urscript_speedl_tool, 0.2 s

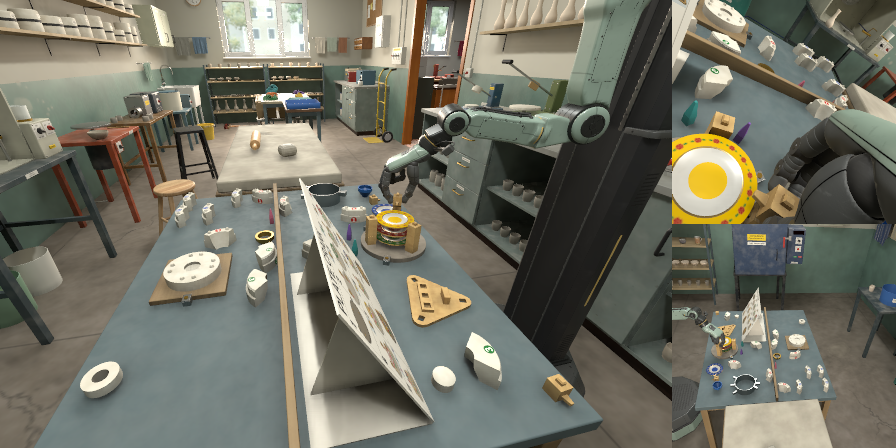R 187 377 854, -1 100 0, -98 -1 22, 21, tips 20 37 148, 31 77 150, 8 76 150, -14 52 68. Base. Camera 501, 0 48 88, 100 1 0

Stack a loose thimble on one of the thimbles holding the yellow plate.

speedl(in_tool([-0.002, -0.001, 0.021, 0.00, 0.00, 0.00]), a=5)
rq_move(242)
set_thumb([0.000, 0.000, 0.000])
set_index([0.000, 0.000, 0.000])
set_middle([0.000, 0.000, 0.000])
set_ring([0.000, 0.000, 0.000])
set_base([0.000, 0.000, 0.00])
